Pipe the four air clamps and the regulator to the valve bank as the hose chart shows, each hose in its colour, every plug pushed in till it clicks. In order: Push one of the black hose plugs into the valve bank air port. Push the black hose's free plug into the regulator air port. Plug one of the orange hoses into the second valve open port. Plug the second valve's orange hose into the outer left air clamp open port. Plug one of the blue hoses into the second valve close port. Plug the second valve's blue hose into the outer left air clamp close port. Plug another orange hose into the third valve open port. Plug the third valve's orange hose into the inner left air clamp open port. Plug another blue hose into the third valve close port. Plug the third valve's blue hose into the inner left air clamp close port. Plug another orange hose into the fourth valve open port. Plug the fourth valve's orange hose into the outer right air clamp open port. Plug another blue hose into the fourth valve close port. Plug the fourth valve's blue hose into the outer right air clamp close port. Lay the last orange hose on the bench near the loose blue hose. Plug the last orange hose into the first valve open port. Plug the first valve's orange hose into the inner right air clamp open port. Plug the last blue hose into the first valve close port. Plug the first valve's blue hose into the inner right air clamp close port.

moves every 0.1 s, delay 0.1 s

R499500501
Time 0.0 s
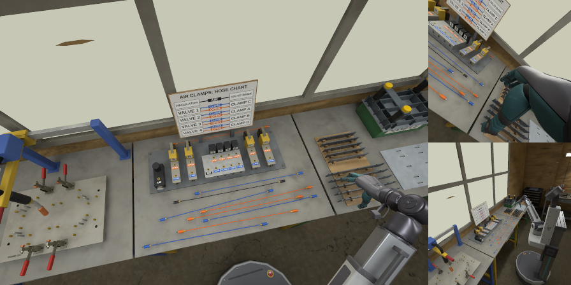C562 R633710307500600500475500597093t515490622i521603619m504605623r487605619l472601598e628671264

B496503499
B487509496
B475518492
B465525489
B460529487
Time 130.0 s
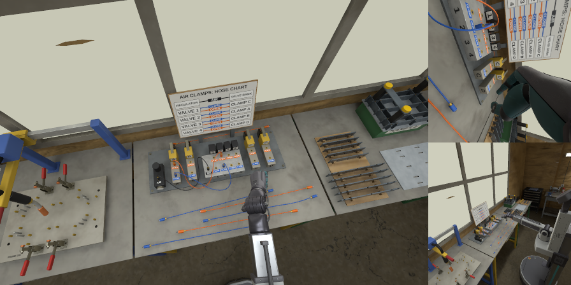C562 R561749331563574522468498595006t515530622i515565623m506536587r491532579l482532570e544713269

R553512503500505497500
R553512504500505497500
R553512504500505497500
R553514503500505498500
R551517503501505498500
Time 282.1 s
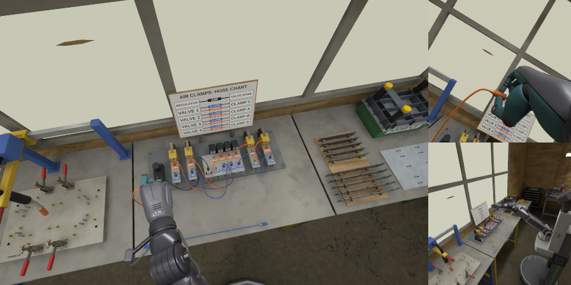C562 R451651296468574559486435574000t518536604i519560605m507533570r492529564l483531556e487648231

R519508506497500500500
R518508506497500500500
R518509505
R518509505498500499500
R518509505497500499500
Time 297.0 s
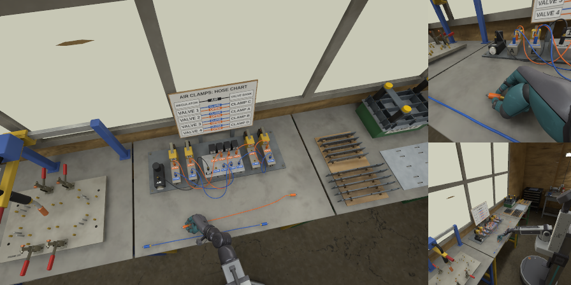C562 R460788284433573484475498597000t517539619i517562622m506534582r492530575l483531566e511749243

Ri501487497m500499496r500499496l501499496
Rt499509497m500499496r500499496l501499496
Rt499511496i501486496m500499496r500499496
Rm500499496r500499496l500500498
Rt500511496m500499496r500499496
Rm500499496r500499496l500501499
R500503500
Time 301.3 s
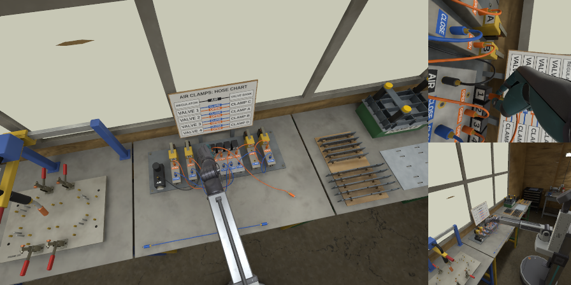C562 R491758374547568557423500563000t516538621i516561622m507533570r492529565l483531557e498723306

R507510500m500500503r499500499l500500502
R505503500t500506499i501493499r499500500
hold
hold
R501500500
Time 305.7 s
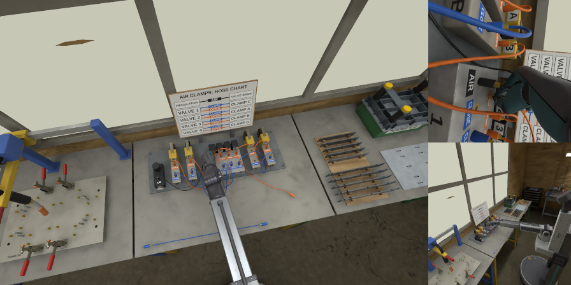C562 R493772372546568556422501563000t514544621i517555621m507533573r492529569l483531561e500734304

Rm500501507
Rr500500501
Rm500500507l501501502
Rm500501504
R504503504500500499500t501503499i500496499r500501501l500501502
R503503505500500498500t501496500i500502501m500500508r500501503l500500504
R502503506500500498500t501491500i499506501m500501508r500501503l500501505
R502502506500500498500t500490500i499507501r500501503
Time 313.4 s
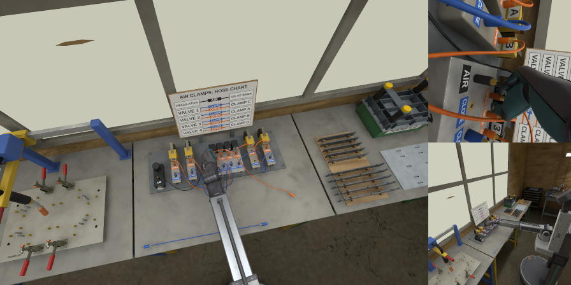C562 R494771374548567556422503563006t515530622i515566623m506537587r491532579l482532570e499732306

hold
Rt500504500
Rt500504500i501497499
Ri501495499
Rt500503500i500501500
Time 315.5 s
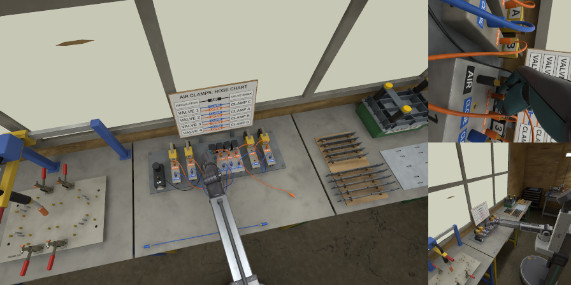C562 R494772373548567556422503563000t512540621i516563622m507533573r492528565l483531556e499734306

Rt506521491
R502503501t505518492i503480494m500500499r500501500l500500502
R502502501t505506497i502489498m500500505r500501505l501499505
R502501501t504493500i500499500m500500510r499503507l500499509
R501499501t503489501i499502500m500502508r499502509l499501512
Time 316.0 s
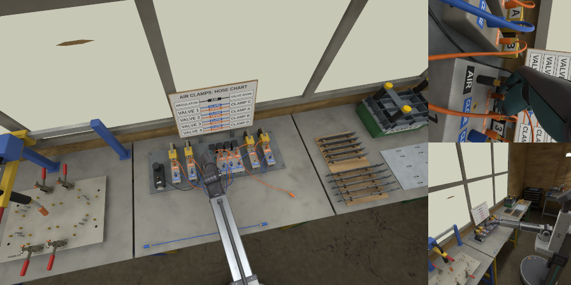C562 R494772374548567556422503563000t513538621i516563622m507533576r492530570l483530561e499733306

R501499501t503489501i500504501m500502505
Rm500503508r500501503
Rt500498500i500501500r500500502
Rl500501502
Rr500500501
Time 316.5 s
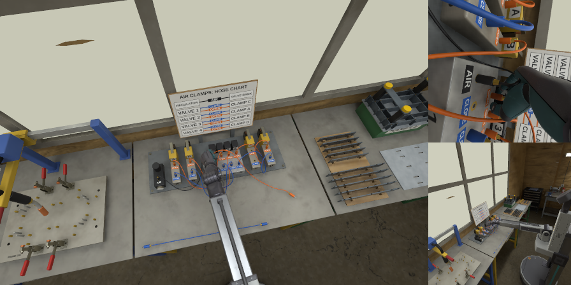C562 R494772374548567556422503563008t515528622i515566623m507536587r491531578l482532569e499733306

R500497499t500501500i500501500
R498493496t500507498i500496499m500500499r500500499l501500500
R493487491500501501500t500501500i500501500m499500500r500499500l501500501
R487481486498503503500i500501500
R481476483496506506500t501505499i501497500m500500499r500499498l500500499
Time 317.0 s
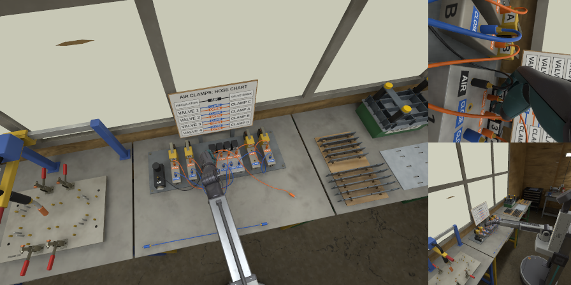C562 R490767370548569554424502564005t515531622i515566622m506536587r491531578l482532570e496728303

R475473480494508509500t502514495i502487497m501498496r500499496l501499497
R473472478493510511500t502519492i503481495r500499496l502499496
R475470479493511512500t499493502i499505501m500501502r500501501l500501502
R485466482494512509500t498491503i498511502m500501502r500501501l500501503
R501459487497514503500t499493503i499508502m500500499r500500498l500501500
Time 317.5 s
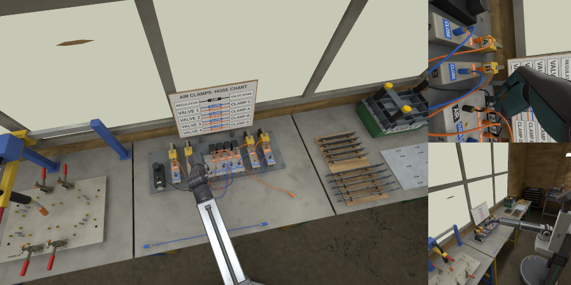C562 R478751359543582538437497578000t516536620i516562622m507536586r492531577l482532569e486711297

R519462490499516499500t499494502i499503501m500501501r500500501l500501502
R536473491499517497500
R548486491499516496500t500497501l500500502
R553495490500516496500
R556501489500516496500
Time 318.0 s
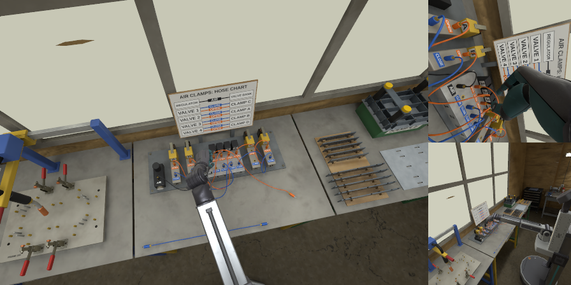C562 R496739352554581523462499593006t515530622i515565623m507537587r492531578l482532570e491700293

R556502490499515496500
R557503489499516496500
R557503489499516496500
R557505489499516496500
R557508490499516496500
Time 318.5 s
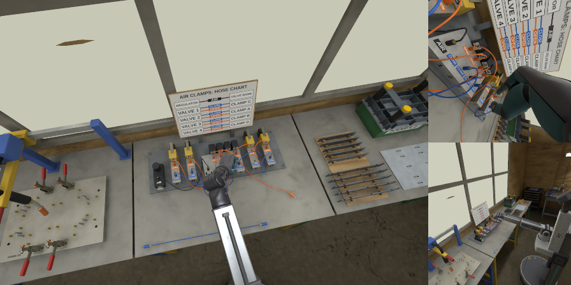C562 R526740344563578505490502600006t515530622i515565623m507537587r492531578l482532570e506702290

R556511490499516496500
R554515490499516496500
R554517490499515496500
R554519490499515496500
R553521490499515496500
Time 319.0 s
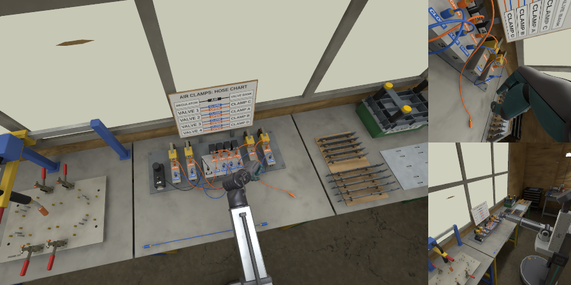C562 R554748337566574485519502598006t515530622i515565623m507537587r492531578l482532570e523710292

R553521490499516496500
R553522490499516496500
R552523490499516496500
R548527491499515496500
R539532493499513497500
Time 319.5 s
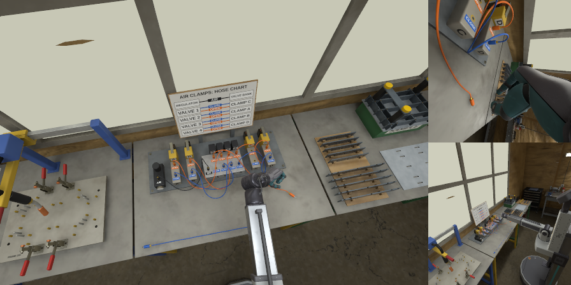C562 R581759330563570466547501588006t515530622i515565623m507537587r492531578l482532570e540722296

R532537494499512497500
R525538496500511497500
R518532497500509498500
R512523498499506499500
R507513499
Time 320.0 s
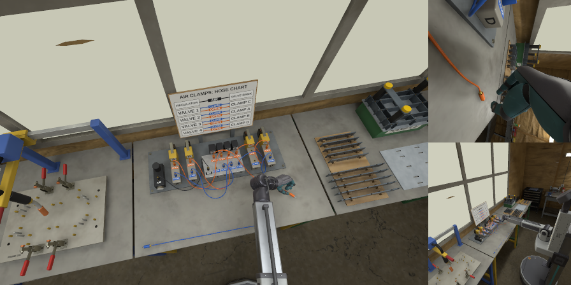C562 R593776326558567454562500578006t515530622i515565623m507537587r492531578l482532570e548738301

R503505500500501500500
hold
hold
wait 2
R506505499
R512511498501501499500
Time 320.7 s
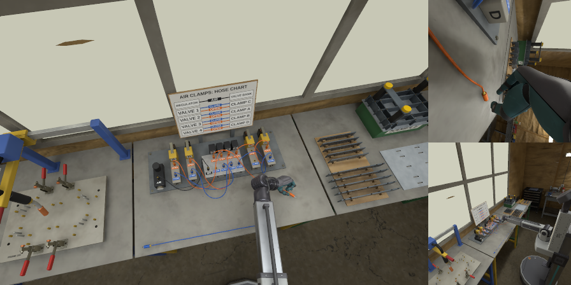C562 R594778326558567453563500578006t515530622i515565623m507537587r492531578l482532570e549739301

R515516498
R515518498501501499500
R510516499
R504514499
R500511500
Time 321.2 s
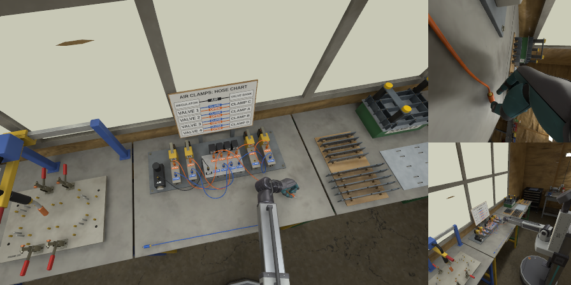C562 R600786325558567453564498577006t515530622i515565623m507537587r492531578l482532570e554747300

R500507500
hold
hold
Rt504499500
Rt503504500i500497499
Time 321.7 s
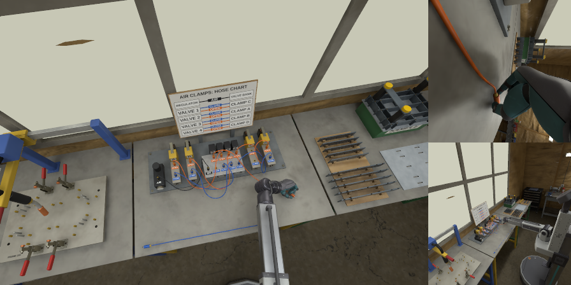C562 R600788325558567453564498577005t512531622i515565623m507537587r492531578l482532570e554748301

Rt503505500i501495499
Ri500498499
Rt503505500i500501500
Rt503505500
Ri500502501
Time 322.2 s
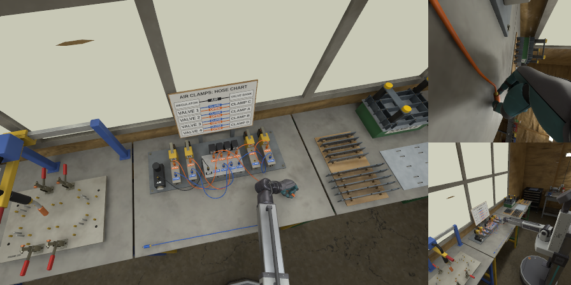C562 R600788325558567453564498577001t512535622i515564622m507537587r492531578l482532570e554748300

Rt503505500
Rt503506500i500501501
Ri500498500
Rt503506499i501496499
Rt503504499i500498500
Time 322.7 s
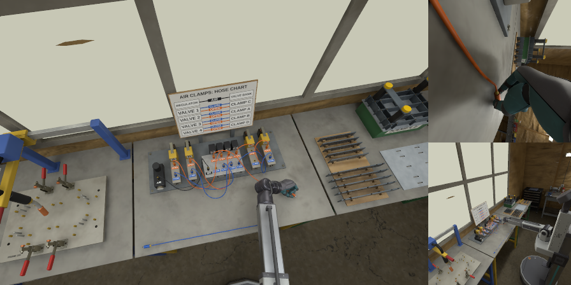C562 R600788325558567453564498577000t512538623i515565623m507537587r492531578l482532570e554748300

Rt504510496i501492499m500498498r500499498l501500499
Rt505516493i502486497m500498496r500499496l502499496
Rt505518492i503483496m500498496r500499496
Rt505518493i503483496m500498496r500499496l502499496
Rt504518493m500498496r500499496l502499496
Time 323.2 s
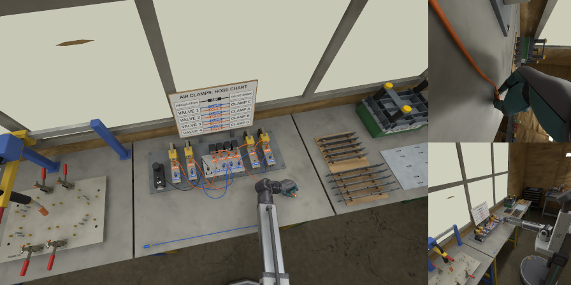C562 R600788325558567454564498577000t513539622i516562622m506536585r492530575l483531566e554748300

Rm500498496r500499496l501499496
Rm500498496r500499496l501499496
Rm500498496r500499496
Rt505522490i503481494m500498496r500499496l500500498
R499501500i503480494m500499496r500499496
R500498500m500499496r500499496l500501499
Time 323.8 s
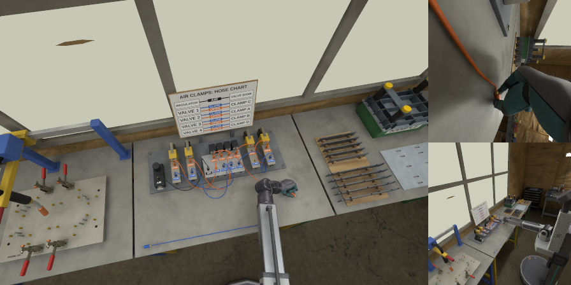C562 R600788325558567454564498577000t513539622i516562622m506535582r492528569l484530560e554748300

R500492501m500499496r500500496l501501499
R499483501501500501500t503516493i502486496m501499496l501501499
R498473500503500504500t502511496i501492498m501499496r500500497l500501499
R497466500506500508500m500499496
R496461501509500511500m500499496r499501498
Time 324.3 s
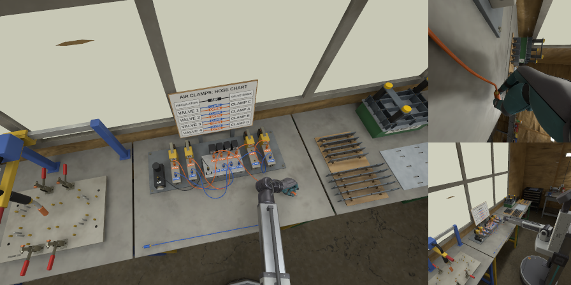C562 R600779325555571456564498577000t513539622i516563622m507534576r492528565l483531557e555737298

R492458502511501513500t502510496m500499496
R488457505512501514500
R486458509512501515500t503512495i502488497m500499497r500500498
R484458511512501515500t503514495i502486497
R482460512512501515500t503516494i503484496
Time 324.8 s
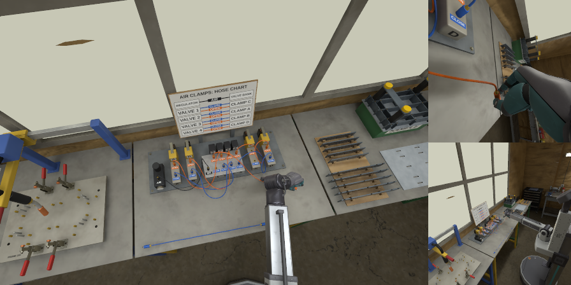C562 R593758328535590473565497576000t513539622i516563622m507533571r492529564l483531557e558711293

R480464513513500515500t503518493i503482495
R478471515513500515500t504521491i503480494
R474478518512501515500t504521490i503479493
R471487521512501515500
R468494524513500516500
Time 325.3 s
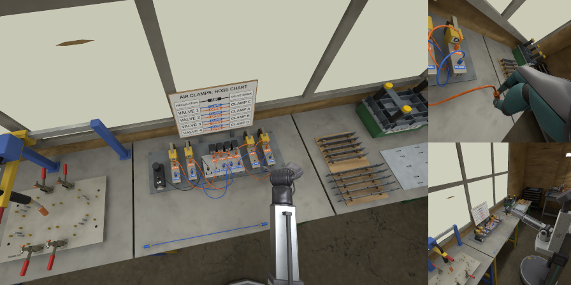C562 R580742337509599495567497574000t512540622i518562622m507533570r492529564l483531557e557697292

R466498525513500516500
R465500526513501515500t507521491
R465502527512501515500
R468503529512500516500t509521491
R472503533513500516500
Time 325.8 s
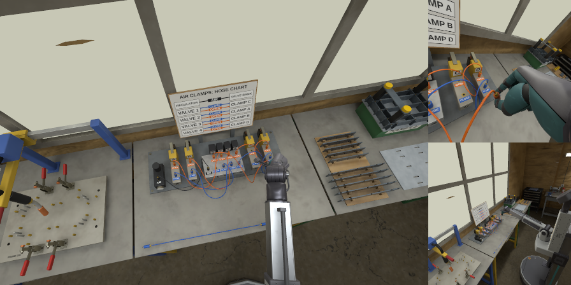C562 R561741353482597519568498573000t510540622i519561622m507533570r492529564l483531557e552699297

R474503537513501515500
R476505540513501515500
R479507541513501516500t510521490
R483512537512501514500
R487519529509500510500
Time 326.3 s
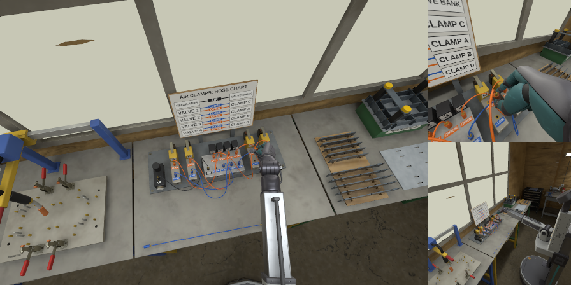C562 R548742374458581540570500572000t511540622i519561622m507533570r492529564l483531557e551708308

R491526519507500507500
R496531510
R499533504
R500533501t508516494i499486496l501500500
R503529501t503510496i498492498m500500499
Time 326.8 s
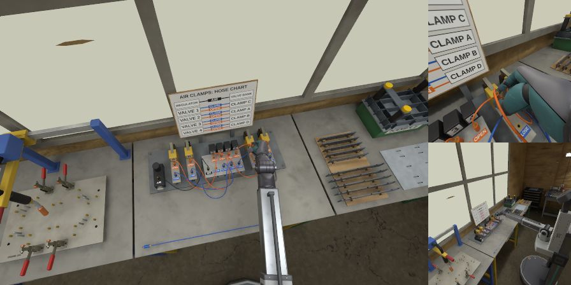C562 R545757382452574547569500572000t513540622i519562622m507533570r492529564l483531557e550724311

R508519503
R511511504t501511496
R510505504
R506502503
R503500501
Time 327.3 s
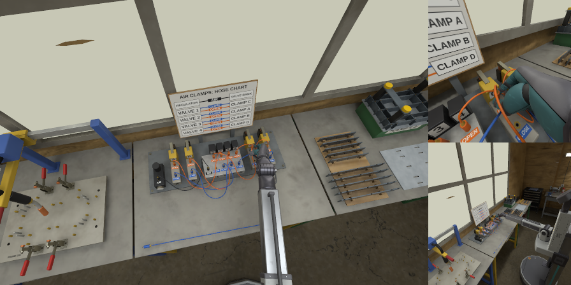C562 R549764383452574547570500572000t514540622i516564622m507533570r492528564l483531556e554729313

hold
hold
hold
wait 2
R501504501500500499500
R501509502499500498500
